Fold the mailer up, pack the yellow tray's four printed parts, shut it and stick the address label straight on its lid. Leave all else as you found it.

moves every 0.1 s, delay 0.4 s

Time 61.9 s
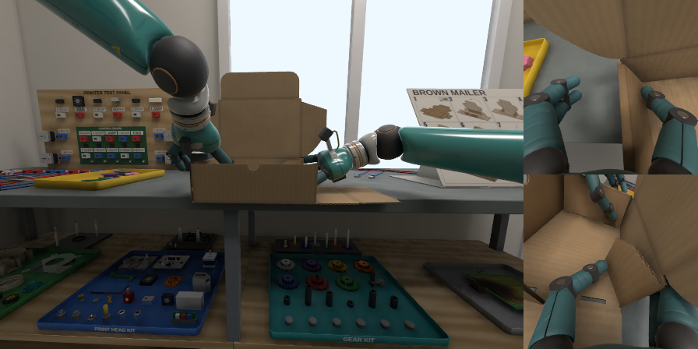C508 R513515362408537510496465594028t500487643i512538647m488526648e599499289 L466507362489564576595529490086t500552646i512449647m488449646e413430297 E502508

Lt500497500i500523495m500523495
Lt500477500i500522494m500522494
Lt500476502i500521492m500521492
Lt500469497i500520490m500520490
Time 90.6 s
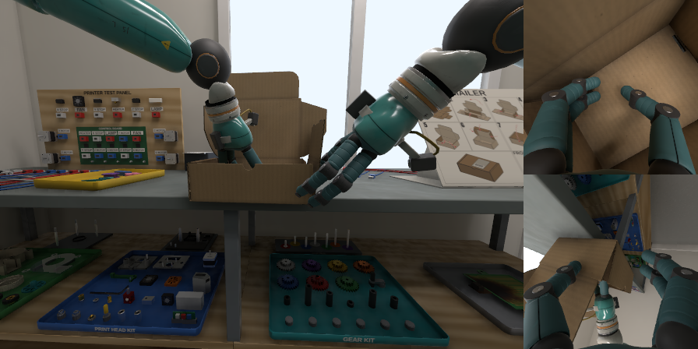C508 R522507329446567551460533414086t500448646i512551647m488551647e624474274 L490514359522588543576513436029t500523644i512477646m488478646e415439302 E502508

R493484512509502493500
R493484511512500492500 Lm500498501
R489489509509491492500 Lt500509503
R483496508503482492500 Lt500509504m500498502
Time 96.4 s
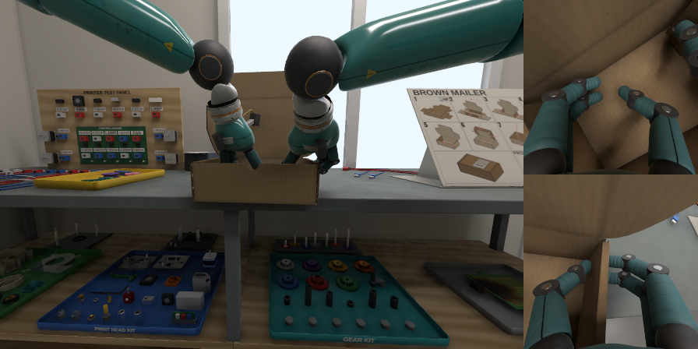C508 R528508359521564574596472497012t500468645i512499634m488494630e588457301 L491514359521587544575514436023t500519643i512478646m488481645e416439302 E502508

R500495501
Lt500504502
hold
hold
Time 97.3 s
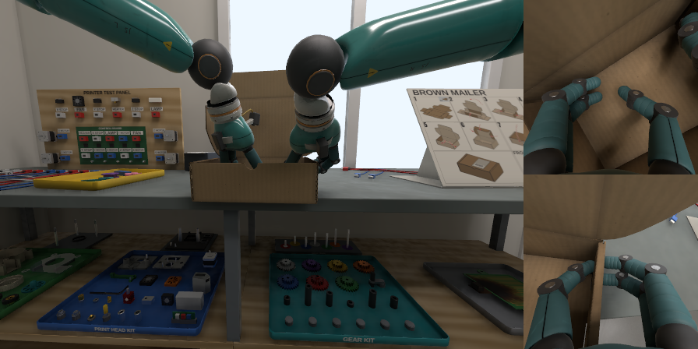C508 R528507359521564574596472497007t500470644i512497632m488492628e588456301 L491514359522587544575514436023t500519643i512478646m488481645e416438302 E502508

Rt500501499i500516501m500519504
Rt500501499m500516501
Ri500506499m500510500
Rt500500499
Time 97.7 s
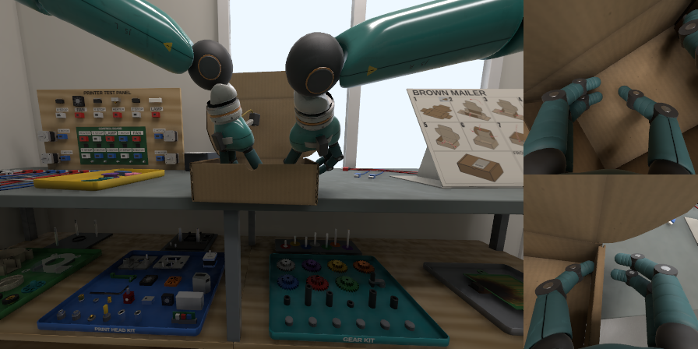C508 R528507359522564574596471496027t500469643i512516642m488509640e588456301 L490514359521587544575514436023t500519644i512478646m488481645e416439302 E502508

Rt500500499
Rt500500499
Rt500500499
Rt500500498
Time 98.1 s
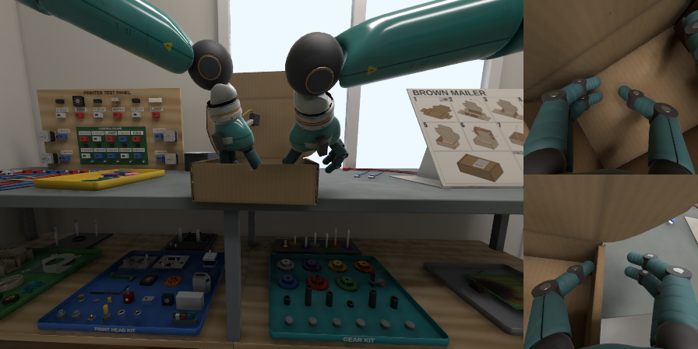C508 R528507359522564574596471496045t500468643i512531643m488529644e588456301 L490514359521587544575514436023t500519644i512478646m488481645e416439302 E502508

Rt500501498
Rt500501497
hold
Rt500501498
Rt500501498
Rt500502497
hold
R499502500501502501500t500501497
R499503499503506504500t500501498
R500504498505509507500t500501497 L496514499
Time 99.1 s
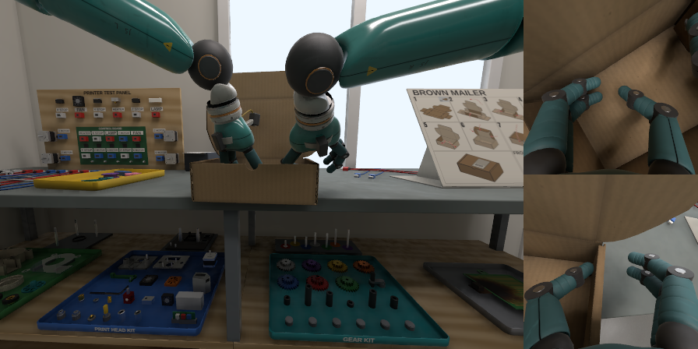C508 R528507359522564574596471496046t500468638i512532642m488531644e588456301 L490514359521587544575514436023t500519644i512478646m488481645e416439302 E502508

R500505498506510507500t500501498
R500505498506510507500 L496515499
R500504498505509507500t500501498
R500505499504507505500t500501498
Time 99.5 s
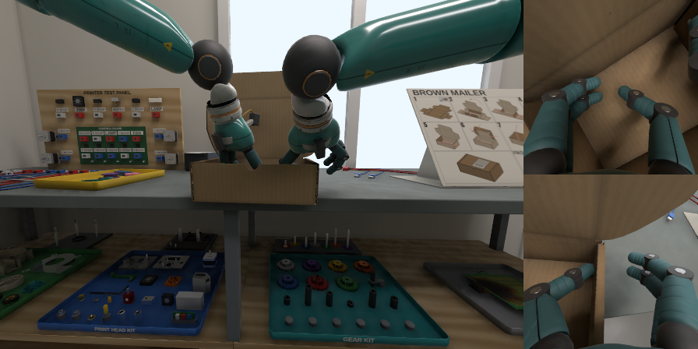C508 R528507359524562574596475490045t500469635i512532642m488531644e587457301 L490514359521587544575514436023t500519644i512478646m488481645e416439302 E502508

R500508500502504502500t500501497
R499510501501501500500
R499510501501500500500t500501497
R500510501501500500500
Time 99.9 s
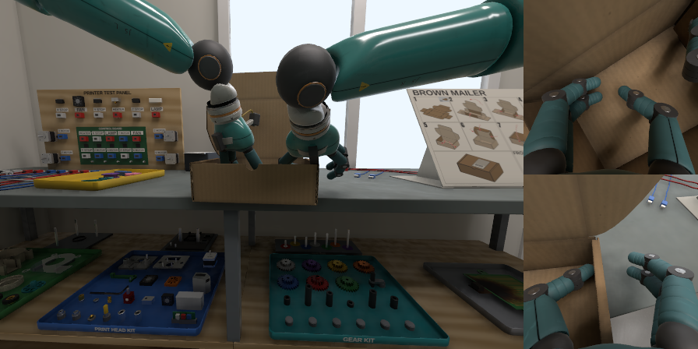C508 R528509357528559576596487475044t500470633i512532642m488531644e585461302 L490514359521587544575514436023t500519644i512478646m488481645e416439302 E502508

R500513501
R500515501t500500499
R500517501501499498500i500500501m500500501
R500518501i500500503m500500502
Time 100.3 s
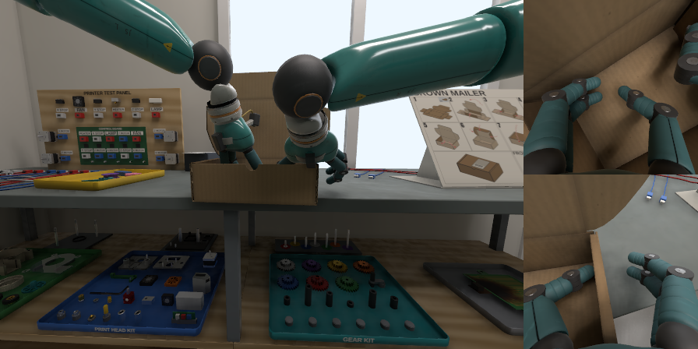C508 R528511357528558576596489472043t500471630i512532642m488531644e584463303 L490514359521587544575514436023t500519644i512478646m488481645e416439302 E502508

R501517502
Ri500499503m500500502
hold
hold
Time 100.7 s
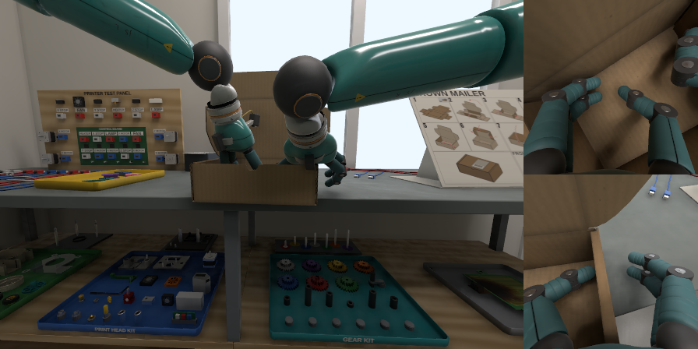C508 R527512357527561575596490474043t500471628i512532643m488531644e584464303 L490514359521587544575514436023t500519644i512478646m488480645e416439302 E502508

R501499502t500496513i500502501m500503501
R500481501t500495516i500503500m500503500
R497461495t500497513e496477500 L495514500
R497450489504498499500t500498507e501465496 L495513499
R504457491498490501500e523467486
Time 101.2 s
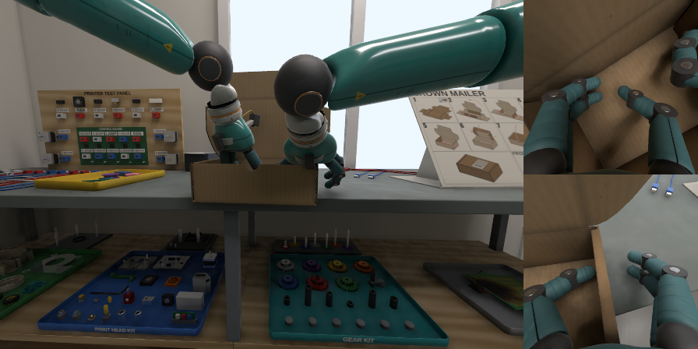C508 R527513357526562574596490474043t500471629i512531646m488531646e585464303 L491514359521587544576514436023t500519644i512478646m488480645e416439302 E502508

R512469498493480503500
R516479502490474504500
R516482504489472504500
R516484506488472504500
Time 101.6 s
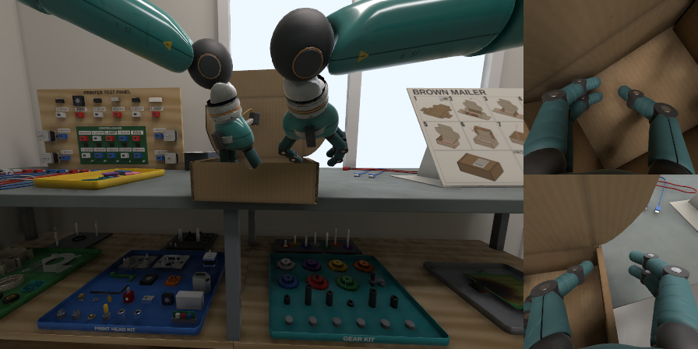C508 R527498354527558577596489475051t500466644i512534646m488534646e585454302 L490514359521587544575514436023t500519644i512478646m488481645e415438302 E502508

R516484507488471504500
R516485508489471505500
R513487512490473505500
R498496523494483503500
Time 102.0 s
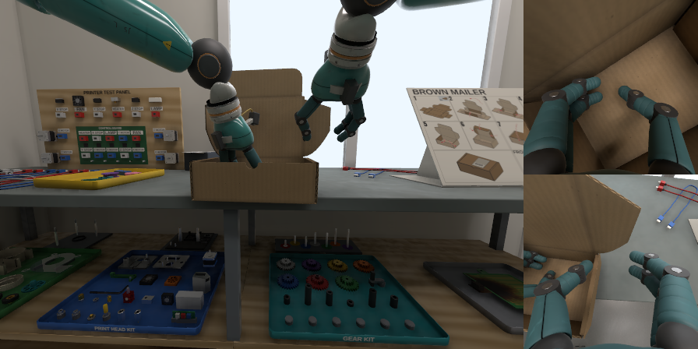C508 R532487354497569572599493511052t500465646i512534646m488534646e605447290 L490514359521587544575514436023t500519644i512478646m488481645e415438302 E502508

R482507532498495501500e478504523
R476510524502508499500
R479506510505516498500
R485503501507517498500
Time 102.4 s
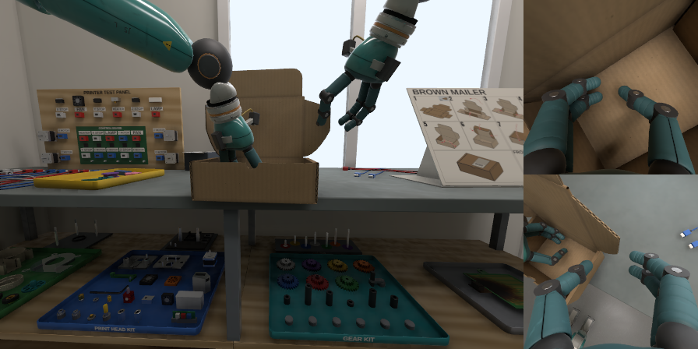C508 R538480357466578553587504550052t500465646i512534646m488534646e616447280 L490514359521587544575514436023t500519644i512478646m488481645e415438302 E502508

R490501500506515498500
R494501498503514499500
R496500497502515500500
R497501496501517500500
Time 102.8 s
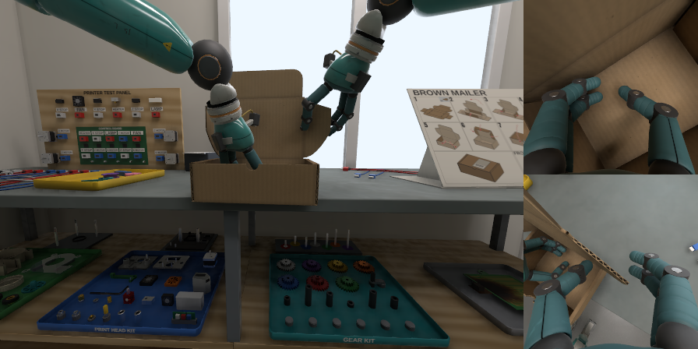C508 R530483366470577556590503544052t500465646i512534646m488534646e607447288 L490514359521587544575514436023t500519644i512478646m488481645e416439302 E502508

R497501497500517500500
R496501497499517500500e481492509
R495500496499516500500t500499500
R492500490500505499500
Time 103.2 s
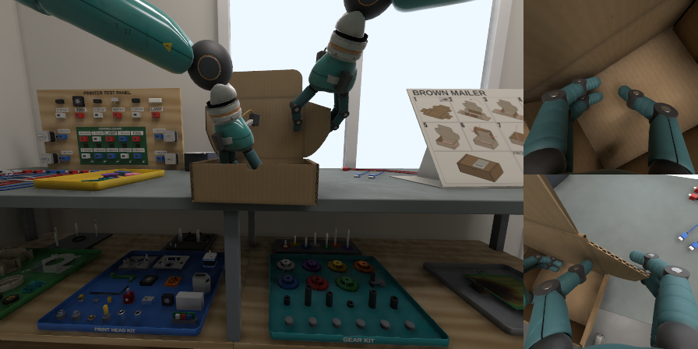C508 R527482365484574566597500523052t500465646i512534646m488534646e602446291 L490514359521587544575514436023t500519644i512478646m488481645e415439302 E502508

R489501484500493500500m500499500
R488500480500484500500m500497500
R486500480499480500500m500496500
R486500483499478500500m500495500
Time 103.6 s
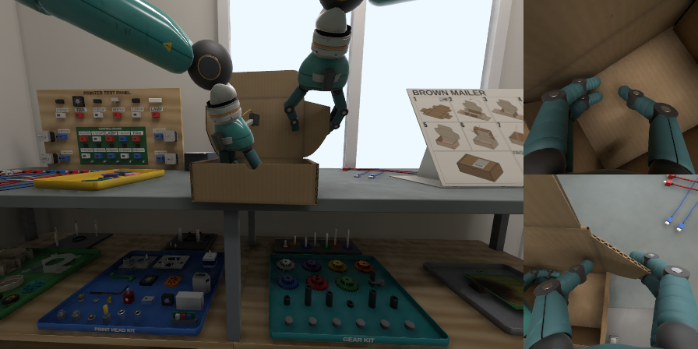C508 R526482362501574567600500499052t500466646i512534646m488535646e595443295 L490514359521587544575514436023t500519644i512478646m488481645e415439302 E502508

R487500486499477500500m500493499
R488500490500476500500
R487500493500476501500i500497500m500493499
R484501498499476501500i500494500
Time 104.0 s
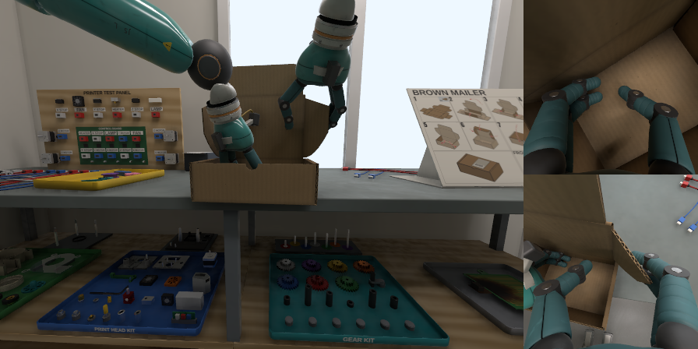C508 R521482354488574566598500518055t500465646i512534646m488538647e599443292 L490514359521587544575514436023t500519644i512478646m488481645e415439302 E502508

R481501503499476500500i500490500m500500501e499504502
R480502508500478500500i500484499m500502500e495504505
R484502512500482500500i500485499m500503500 L498513499
R491502510500490500500
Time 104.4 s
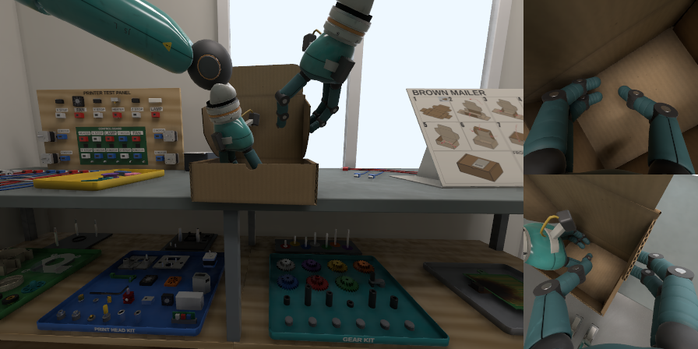C508 R516482349466574558586499550056t500465646i512542647m488532646e605446289 L490514359521587544575514436023t500519644i512478646m488481645e415439302 E502508

R497501505
Ri500499500
Ri500501500
Ri500503500
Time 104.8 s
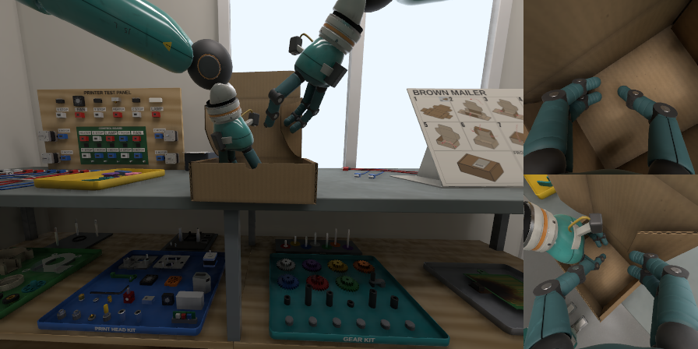C508 R509482351450574545567500574051t500465646i512532646m488533647e604447291 L490514359521587544576514436022t500518643i512478646m488480645e415438302 E502508

Ri500504500
Ri500506500
R501502502i500506501
Ri500507501
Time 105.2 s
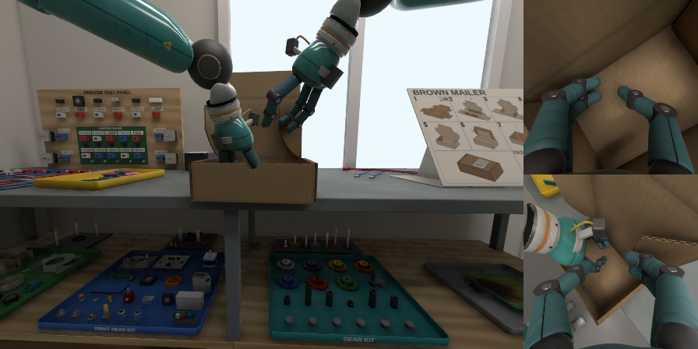C508 R508482352449574544565499576049t500465646i512527646m488534646e603448291 L490514359521587544576514436022t500518643i512478646m488480645e415438302 E502508

Ri500506501
Ri500506501
hold
R503501500499503500500i500505501
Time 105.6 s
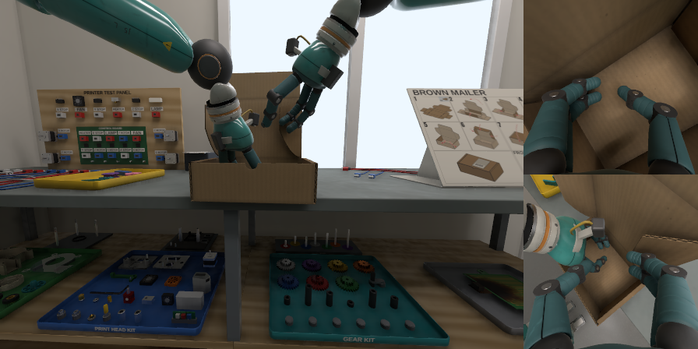C508 R508482352449574544565499576051t500464646i512530646m488534646e603448291 L490514359521587544576514436022t500518643i512478646m488480645e416438302 E502508

R507501497499509500500
R512501494500515500500
R515501492500520500500i500502500
R517500491500522500500
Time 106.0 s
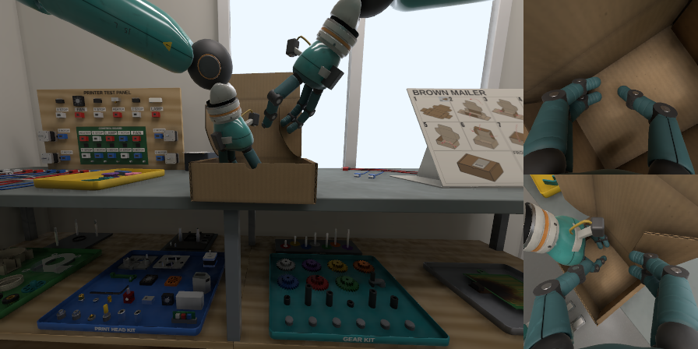C508 R508482352449574544565499576052t500464646i512534647m488534646e603448291 L490514359521587544576514436022t500518643i512478646m488480645e416438302 E502508

R516499490500522500500
R515499490500521500500i500498500 L499510498
R513498491500519500500i500497500 L501505497
R512497491497516501500e496490499 L503501495
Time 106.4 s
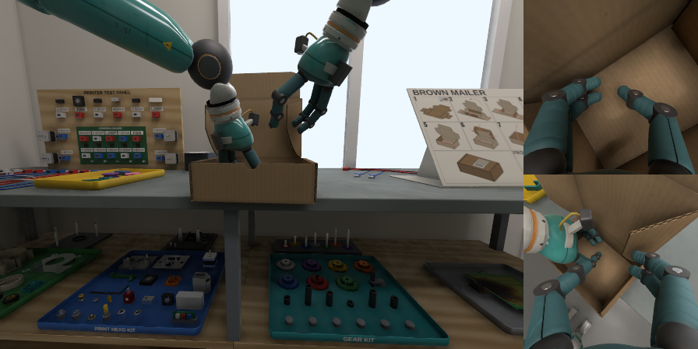C508 R513482349459574553579500561054t500464646i512537647m488534646e606446289 L490514359521587544576514436022t500518643i512478646m488480645e415438302 E502508

R511494489493513503500 L504496494
R512491487490513506500 L503495495
R514490486488515508500 Lt500503500i500499500m500499500
R514490485487516508500 L500498500t500502500m500499500
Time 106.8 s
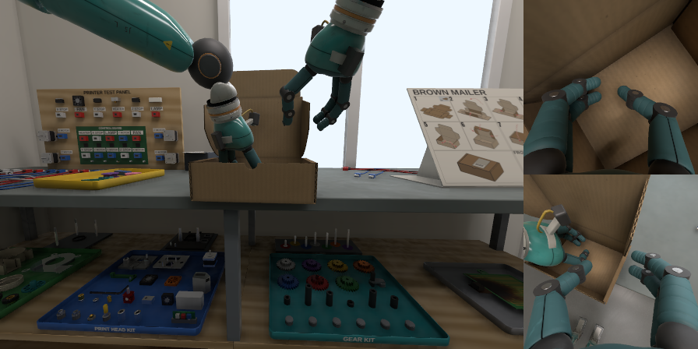C508 R520481345477574564594500534054t500464646i512536647m488534646e606443288 L490514359520588543576514436023t500519644i512478646m488479645e416438302 E502508

R514490485487515508500
R513491486488514507500
R512492488489513506500
R508494491492509505500
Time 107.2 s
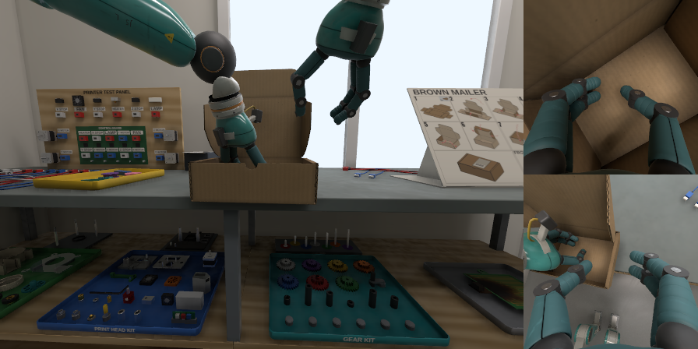C508 R526478339484580557599511513053t500464646i512535647m488534646e607439285 L491513357520588543576514436028t500523645i512478646m488478646e416437301 E502508

hold
hold
hold
hold
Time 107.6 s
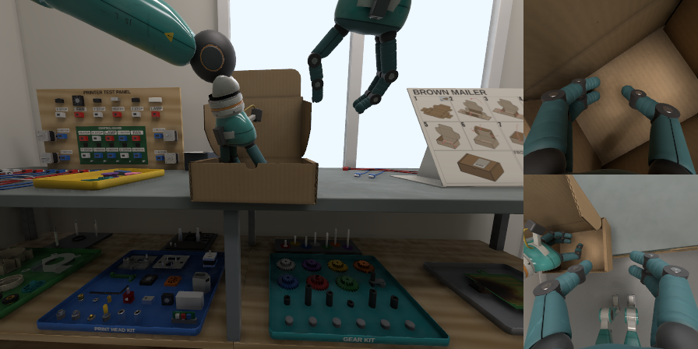C508 R532474333485588545597522489053t500464646i512535647m488534646e610437282 L491512357520588543576514436030t500524645i512477646m488477647e416437301 E502508

hold
R500500499 L501499499
hold
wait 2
R514499494499499500500 L502500501503490499500t500509500i500491500m500491500
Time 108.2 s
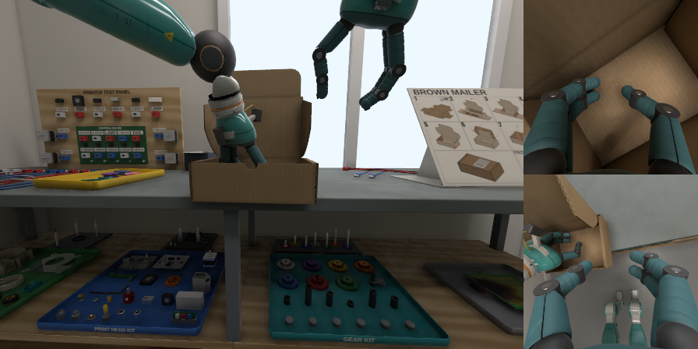C508 R532474331485589543596524485053t500464646i512535647m488534646e610437281 L491512357520588543576514436030t500524645i512477646m488477647e416437301 E502508

R529498487499498499500 L505500502505481497500t500518500i500482500m500483500
R541498481499496499500e531502464 L507499502506477496500t500524500i500476500m500476500e518495503
R546498479498495499500e533502455 L507500502507477496500t500518500e521496505
R549498477498495499500 L506500503507477496500i500489500e523499505
